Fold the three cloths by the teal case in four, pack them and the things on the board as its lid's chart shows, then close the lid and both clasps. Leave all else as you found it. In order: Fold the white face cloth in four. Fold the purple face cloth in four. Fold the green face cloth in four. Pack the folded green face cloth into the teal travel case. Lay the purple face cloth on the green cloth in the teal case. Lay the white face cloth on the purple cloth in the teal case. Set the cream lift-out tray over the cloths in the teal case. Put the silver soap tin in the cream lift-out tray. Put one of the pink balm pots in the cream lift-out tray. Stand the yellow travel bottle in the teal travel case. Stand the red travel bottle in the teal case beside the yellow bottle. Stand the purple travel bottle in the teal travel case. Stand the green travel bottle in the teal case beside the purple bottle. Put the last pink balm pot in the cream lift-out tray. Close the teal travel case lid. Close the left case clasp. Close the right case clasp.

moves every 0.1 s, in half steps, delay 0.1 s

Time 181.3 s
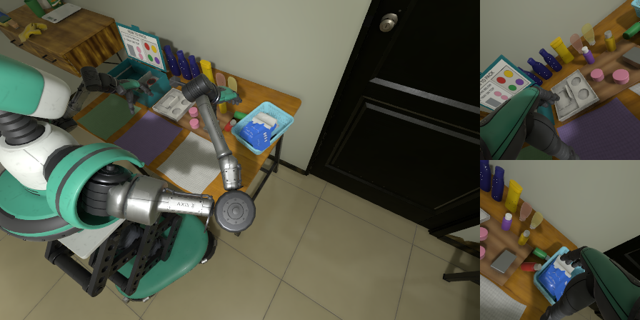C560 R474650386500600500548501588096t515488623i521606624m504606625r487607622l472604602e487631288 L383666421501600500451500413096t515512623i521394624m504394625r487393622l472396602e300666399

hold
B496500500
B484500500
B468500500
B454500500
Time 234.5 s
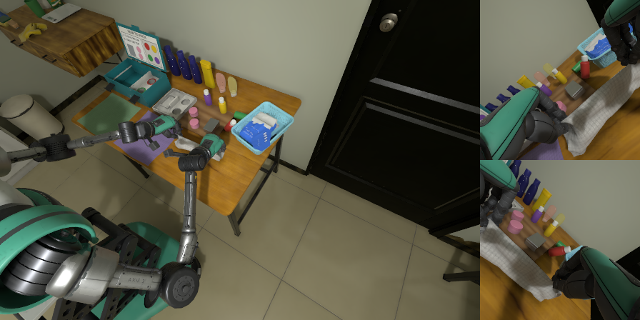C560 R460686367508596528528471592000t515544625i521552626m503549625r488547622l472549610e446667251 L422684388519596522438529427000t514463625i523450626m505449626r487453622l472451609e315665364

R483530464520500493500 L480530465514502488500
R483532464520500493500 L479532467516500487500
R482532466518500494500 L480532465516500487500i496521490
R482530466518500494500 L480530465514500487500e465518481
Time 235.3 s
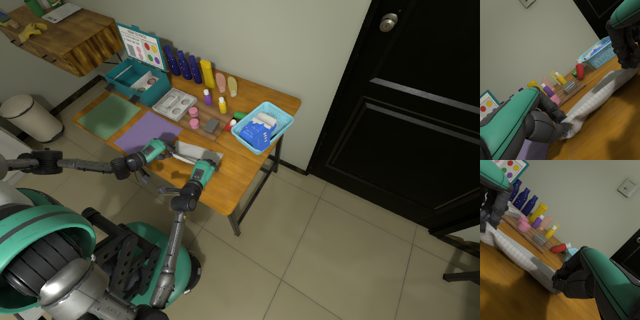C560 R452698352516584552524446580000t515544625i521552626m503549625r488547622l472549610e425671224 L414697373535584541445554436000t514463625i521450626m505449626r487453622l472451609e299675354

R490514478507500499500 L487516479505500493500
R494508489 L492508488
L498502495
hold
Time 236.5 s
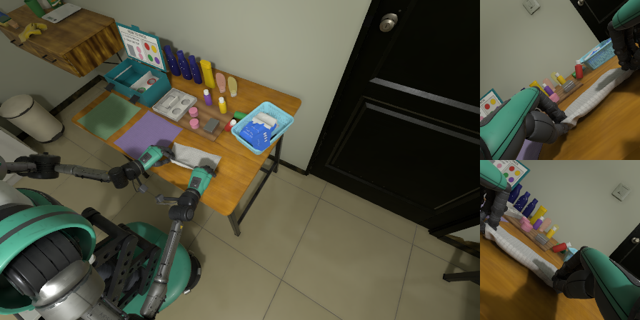C560 R450701348517582554524443579000t515544625i521552626m503549625r488547622l472549610e421671220 L412699369538582543447557438000t514463625i521450626m505449626r487453622l472451609e296677351

L496500494
hold
hold
Ri498479490 Li497521490m500512493
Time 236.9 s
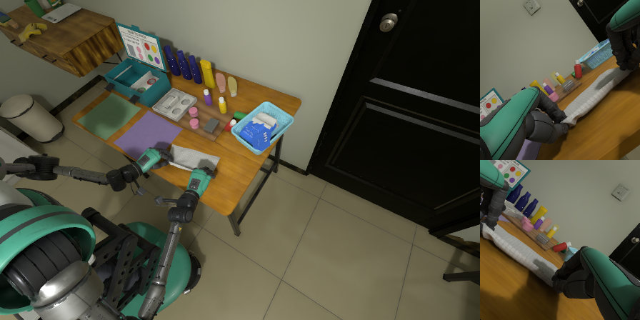C560 R450701348517582554524443579000t515544625i521552626m503549625r488547622l472549610e420671220 L411700368538582543447557438000t514463625i521450626m505449626r487453622l472451609e295677351

R501498498t503523489i499489496m501498498r499506501l499505500 L498498499t504474488i498512495m500505496r500494501l499494501
Rt501498498i500504499m501511500r499514501l499516501 L499498497t502497497i500492501m500490500r499486501l498487502
R499498497t500481500i500512499m501521502r499521500l500519500 L499498497t502513500i500482500m501484500r499479500l499481501
Rt500477500i499518499m500517500r501516500l500516500 L499498497t502517500i500481499m500487499r501485500l501482499
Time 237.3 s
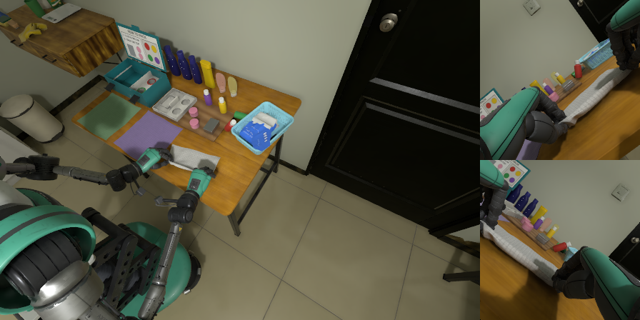C560 R450701347517582554524443579000t515544624i522554627m504552625r487553622l471554610e421671219 L411699368538582543447557438000t513461624i521448626m504446626r487447622l471445610e295677351

R498498499t500479501i499517499m500513500r501508499l500511499 Lt501517501i500483499m500488499r501492499
Rt500492500i500509500m500505499r501505499l501506499 Lt500507500i500494499r501495500l501494499
Ri500502500m500502500 Li500499500m500496500
R500500500r500503500 Lt500503501r500497500
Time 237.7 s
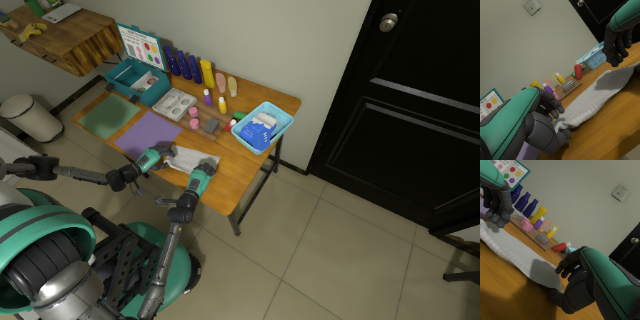C560 R449700347517582554524443579033t515523624i521572625m504571625r488569621l471572609e420671219 L411699367538582543447557438032t515476624i521428625m504430625r488432622l472428609e295677351

hold
Lt500503501
R499496497 L499498497
R495488491 L496490490t500504501e499498506
R491478485 L494480484
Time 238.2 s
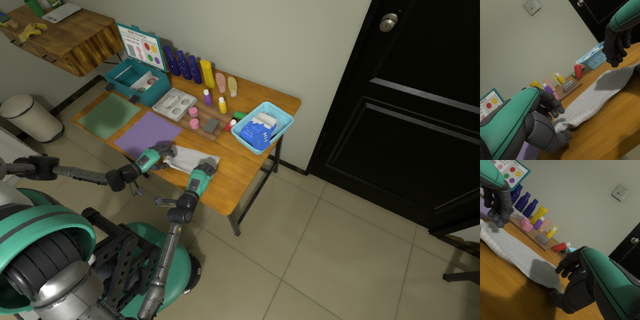C560 R449700347517582554524443579033t515523624i521571625m504571625r488571621l472573609e420670219 L411699367538582543447557438033t515477624i521429625m504429625r488429622l472427609e295677351

R490468483498498499500 L492468483t500501500
R491462485496496500500 L493464486498500504500t500499499
R497464492488494502500 L494466493492500509500
R502468501483492504500 L500468500486500512500t500499500
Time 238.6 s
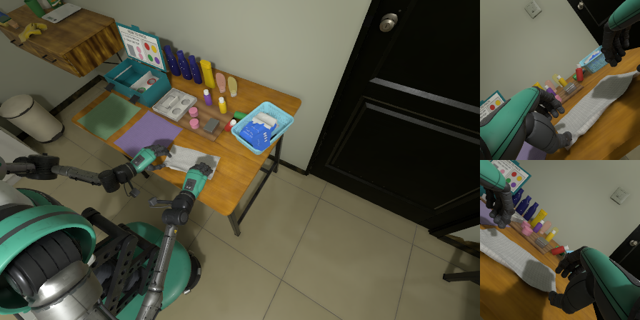C560 R447694344516583553522445580034t515523624i521571625m504571625r488571621l472573609e422667215 L409693364536583542446556437034t515478624i521429625m504429625r488429622l472427609e295677351

R503468503479490504500 L499470506484500513500
R505468504479488504500 L499470508483500515500
R507470505479488504500 L496472509483500515500
R506474507481490505500 L495474511485500515500
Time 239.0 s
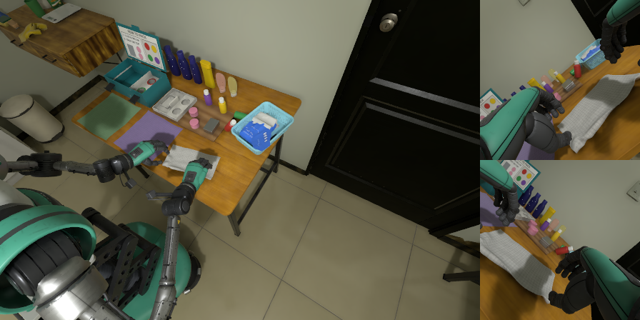C560 R448687344509592539516460590034t515523624i521571625m504571625r488571621l472573609e441655218 L408686364527591531440541431034t515478625i521429625m504429625r488429622l472427609e300676354

R509478510481490505500 L496476516485500515500e520484519
R510480513479490504500 L494480519483500515500
R513484514479488504500 L492484523484500513500
R513488514481490503500 L492488523486500513500
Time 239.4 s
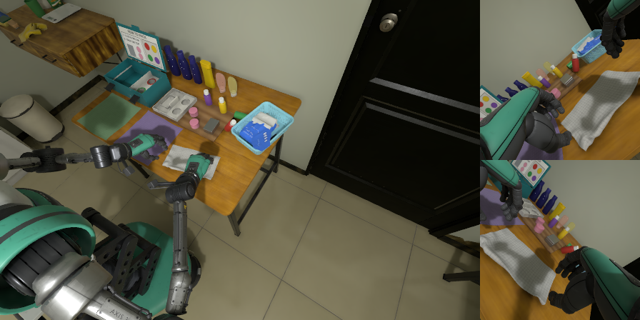C560 R450683345504596527511472595034t515523624i521571625m504571625r488571621l472573609e451647224 L407683367518596521437528427034t515478625i521429625m504429625r488429622l472427609e303673357

R513492514486492503500 L496490520489500511500
R511494511490494502500 L498494514491500507500
L499496508
L499496502499500502500
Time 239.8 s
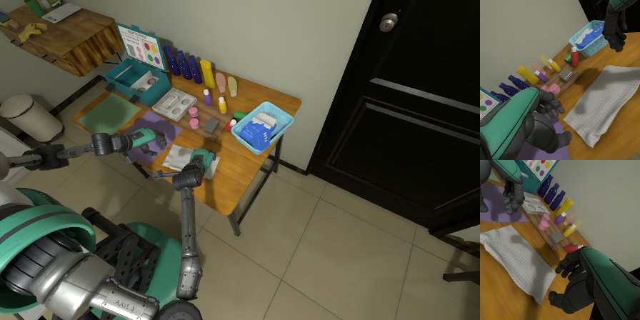C560 R452682348501598518506482598034t515523624i521571625m504571625r488571621l472573609e458641230 L406681371512598513435518426034t515478625i521429625m504429625r488429622l472427609e305671359

hold
L500500500
R499500502t500498500i500502500m500502500r500502500l500503500 L497500503
R498500504498494499500 L490498509
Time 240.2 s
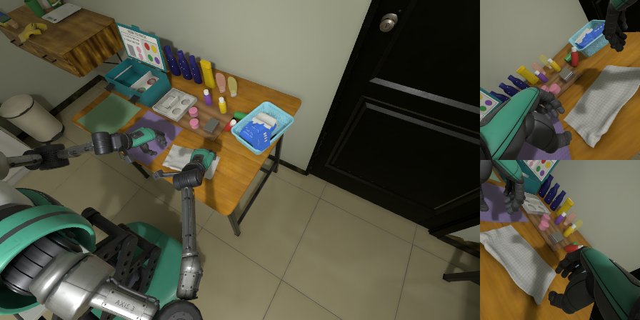C560 R452682348501598518506482598034t515523624i521571625m504571625r488572621l472573609e458641231 L406681371511598513435517426034t515478625i521429625m504429625r488429622l472427609e306671359

R495500507496486498500m500502500 L483494515497500501500
R493498510494480498500 L475490522497502503500
R493500512494476499500 L470488531497502503500
R492502514494474499500 L466488533497502503500
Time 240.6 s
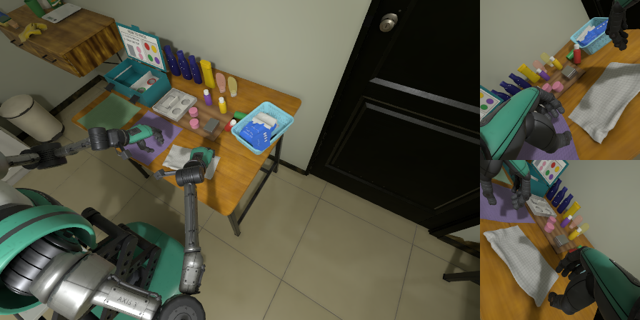C560 R451682349500599515496485599037t515521624i521573625m504573625r488573621l472576609e459641233 L402680374510599512434515426034t515478625i521429625m504429625r488429622l472427609e303671360

R490502513494472498500 L464488533496500505500
R489502515494472498500 L465490531496500505500
R489502515494472499500 L467490532497500503500
R487504514494472499500 L467494532495502502500
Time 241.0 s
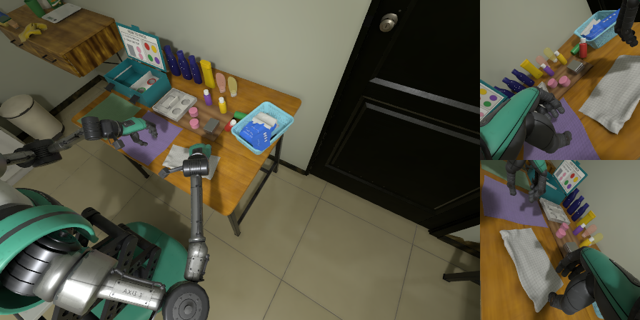C560 R449683352499599511476489596037t515521624i521573625m504573625r488573621l472576609e459645239 L395678381507599509434512426034t515478625i521429625m504429625r488429622l472427609e297669362

R487504514496472500500 L467494532495502502500e470486514
R487504514496474498500 L466494533496502505500
R487504514494474498500 L466494533
R487504516494472498500 L467496532497500503500
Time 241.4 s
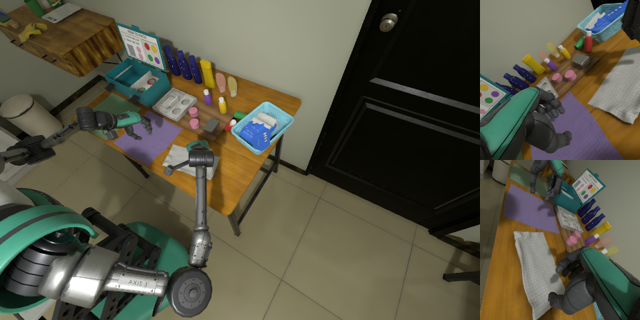C560 R446684355498600507457493590037t515521624i521573625m504573625r488573621l472576609e459649247 L388677388505600506432508427034t515478625i521429625m504429625r488429622l472427609e291666364

R485506515496472498500 L467500532497500503500
R482506516496472498500 L466500533497502503500
R481506518498472499500 L467500532
R478506521499472497500 L467502532497502501500
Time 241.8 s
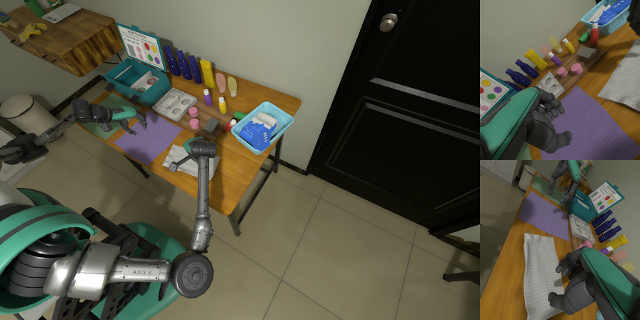C560 R443685358498600503439496579037t515521624i521573625m504573625r488573621l472576609e459652256 L381676395504600504432505427034t515478625i521429625m504429625r488429622l472427609e285664365

R476508520499474497500 L466504533499502502500
R476508520499474497500 L466504533499504502500
R476510520498472499500 L469504532499504502500
R478512521499472497500 L469508532
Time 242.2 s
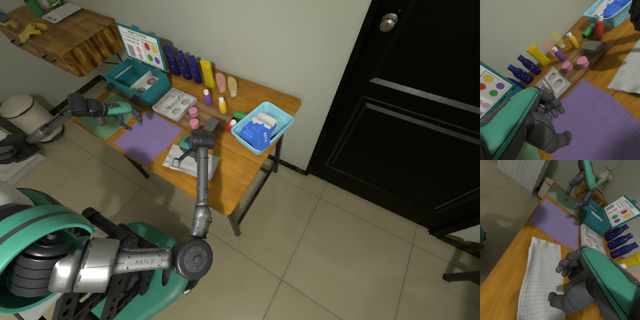C560 R438687363498600502423498564037t515521624i521573625m504573625r488573621l472576609e456655268 L373677402502600503430504429034t515478625i521429625m504429625r488429622l472427609e277661365

R478514521499472497500 L467510532497502501500
R480516517497472497500 L466510533497502501500
R483516515498472499500 L468510534499502502500
R486518512499472497500 L469512532499502502500
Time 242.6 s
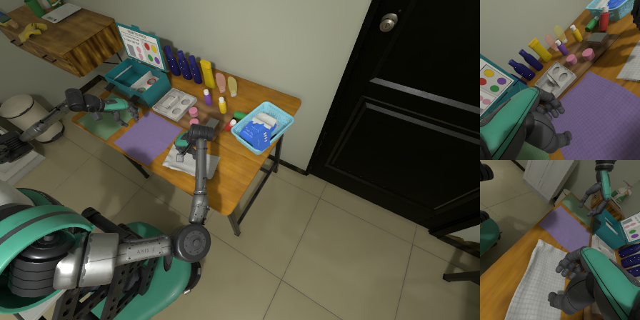C560 R434690366500600500413500549037t515521624i521573625m504573625r488573621l472576609e455655275 L367679408502600501429502430034t515478625i521429625m504429625r488429622l472427609e273660365

R490524509499474497500 L469512532499502502500
R494532504499480497500 L469514532499502502500
R497538501498488499500 L470514531499502502500
R500540500 L476512525
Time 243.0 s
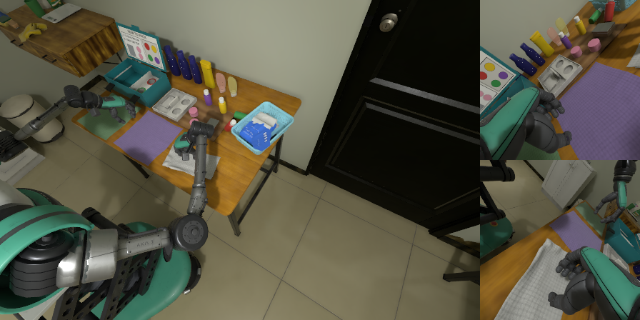C560 R432696368501600500406501534037t515521624i521573625m504573625r488573621l472576609e452656281 L361683415500600501428501431034t515478625i521429625m504429625r488429622l472427609e269658364

R500536500 L483508519500502500500
R501520498
L497500501
hold
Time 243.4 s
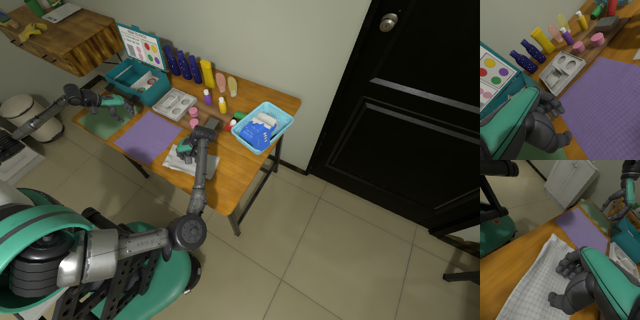C560 R432702368501600499406501533037t515521624i521573625m504573625r488573621l472576609e451658281 L358684419500600500427500432034t515478625i521429625m504429625r488429622l472427609e267657364

hold
R500500500
R500502500
R500506500
R500506500
R500506500
